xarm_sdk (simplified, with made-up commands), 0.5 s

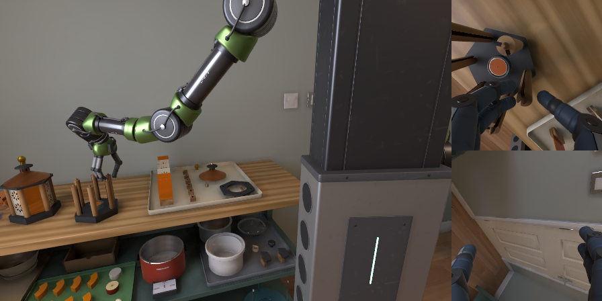R 476 -258 247, 84 -8 -54, 53 -5 84, 126, tips 0 -75 146, 12 74 147, -12 74 147. L 297 760 133, -3 2 -100, 87 -50 -4, 26, tips 0 22 145, 12 -22 147, -12 -21 146. Base. Camera -594 288 487, 96 1 -29, 0 -100 -3
right.set_servo_cartesian([475.9, -258.0, 247.0, 122.4, -0.1, 84.4])
right.set_gripper_position(850)
right.move_thumb(0.0, -74.9, 145.6)
right.move_index(11.5, 73.7, 146.7)
right.move_middle(-11.5, 73.7, 146.7)
left.set_servo_cartesian([297.4, 760.1, 132.6, -177.8, -0.3, 60.1])
left.set_gripper_position(176)
left.move_thumb(0.0, 22.0, 145.2)
left.move_index(11.5, -21.8, 146.6)
left.move_middle(-11.5, -20.6, 146.4)
base.move(0.0, 0.0, 0.0)

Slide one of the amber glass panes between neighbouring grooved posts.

right.set_servo_cartesian([476.1, -258.0, 247.0, 122.4, -0.1, 84.4])
right.move_index(11.5, 73.6, 146.8)
right.move_middle(-11.5, 73.6, 146.8)
left.set_servo_cartesian([298.7, 749.3, 154.7, -177.9, -0.4, 62.1])
left.set_gripper_position(157)
left.move_thumb(0.0, 20.2, 145.2)
left.move_index(11.5, -19.8, 146.2)
left.move_middle(-11.5, -20.0, 146.0)
